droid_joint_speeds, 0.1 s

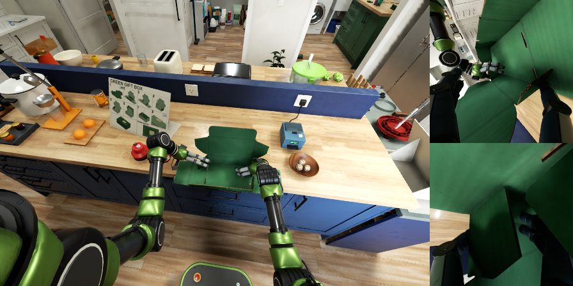R joints -11 2 97 -9 -45 -108, 618 -63 933, 41 58 -70, -77 64 7, 61, tips 0 -39 146, 12 39 147, -12 38 147. L joints 11 15 91 30 -94 -116, 564 135 998, -6 -90 -43, 47 36 -81, 126, tips 0 76 145, 12 -74 147, -12 -73 147. Torso joints 709. Base. Head 8 50. Camera 108 11 1711, 64 9 -77, 14 -99 0

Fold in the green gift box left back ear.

[0.00, 0.00, 0.00, 0.00, 0.00, 0.00, 0.51, 0.000, 0.000, 0.000, 0.000, 0.000, 0.000, 0.000, 0.000, 0.000, -0.22, -0.11, 0.10, -0.05, 0.11, 0.44, 0.00, 0.000, -0.002, -0.010, 0.000, 0.000, 0.000, 0.000, 0.000, 0.000, 0.000, 0.000, 0.000, 0.00, 0.00, 0.00]
